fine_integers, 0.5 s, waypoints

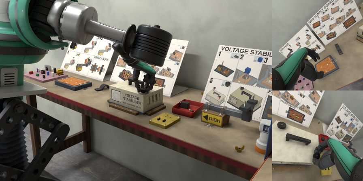R 461 -234 828, 1 3 -100, 92 -38 0, 17, tips 16 29 124, 24 60 126, 6 62 126, -10 41 56, -22 41 51. L 449 244 952, -1 0 -100, -100 1 1, 43, tips 15 -18 124, 24 -76 126, 6 -76 125, -10 -40 66, -22 -39 60. Base. Camera -419 -914 1192, 73 60 -32, 64 -77 1
46116,-23383,82818,-25998,-17338,-326,1697,1579,2943,12403,2380,6039,12586,608,6241,12568,-1012,4136,5642,-2177,4143,5119,44926,24432,95229,22121,-22257,-70,4327,1490,-1774,12449,2397,-7611,12558,604,-7590,12534,-995,-3985,6584,-2163,-3874,5951,0,0,0

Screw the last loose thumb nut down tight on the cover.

45968,-23428,82982,-28816,-12330,-200,166,1587,5320,11522,2178,4627,11985,507,4716,11866,-1012,4336,5542,-2147,4160,5093,44860,24419,95259,22123,-22258,-61,4282,1500,-1868,12451,2394,-7587,12554,601,-7599,12533,-992,-3947,6556,-2137,-3893,5895,-4,2,-1
